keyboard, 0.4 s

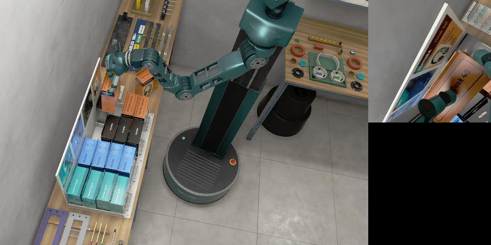R -151 1217 929, -54 84 3, 83 54 -15, 113, tips 0 35 135, 69 40 152, -69 40 152. Base. Camera 1594, 13 85 51, 99 -15 0

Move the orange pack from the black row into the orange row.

> d22 f6 w47 k5 x15
